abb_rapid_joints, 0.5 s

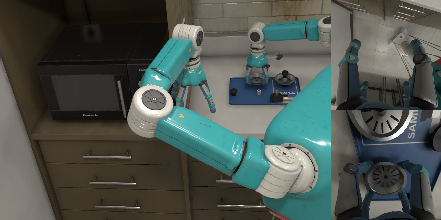R joints 66 66 -72 67 92 -79 -62, 532 -476 38, 0 0 -100, 26 97 0, 70, tips 0 -44 123, 40 0 123, 0 40 123, -40 0 123. L joints 107 48 -71 99 -66 98 -14, 405 108 304, 0 0 -100, 0 -100 0, 126, tips 0 73 123, 73 0 123, 0 -73 123, -73 0 123. Torso joints 498. Base. Camera -323 985 1073, 57 -59 -57, -76 -64 -9
T_ROB_R: MoveAbsJ [65.6,66.4,-71.5,66.9,92.2,-78.6,-61.6], vmax, fine, tool0;
T_ROB_R: g_MoveTo 70.1;
T_ROB_R: Set_thumb [0.0,-43.7,122.8];
T_ROB_R: Set_index [39.6,0.0,122.9];
T_ROB_R: Set_middle [0.0,39.7,122.9];
T_ROB_R: Set_ring [-40.0,0.0,122.8];
T_ROB_L: MoveAbsJ [107.3,48.0,-70.6,98.6,-65.5,97.9,-13.9], vmax, fine, tool0;
T_ROB_L: g_MoveTo 126.1;
T_ROB_L: Set_thumb [0.0,72.7,123.1];
T_ROB_L: Set_index [72.8,0.0,123.1];
T_ROB_L: Set_middle [0.0,-72.8,123.1];
T_ROB_L: Set_ring [-72.8,0.0,123.1];
Set_torso [498.1];
Set_base [0.0,0.0,0.0];

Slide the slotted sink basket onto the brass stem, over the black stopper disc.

T_ROB_R: MoveAbsJ [64.8,76.9,-69.5,87.8,92.8,-80.1,-50.5], vmax, fine, tool0;
T_ROB_R: g_MoveTo 55.4;
T_ROB_R: Set_thumb [0.0,-41.2,122.5];
T_ROB_R: Set_index [34.7,0.0,122.3];
T_ROB_R: Set_middle [0.0,35.2,122.4];
T_ROB_R: Set_ring [-34.5,0.0,122.0];
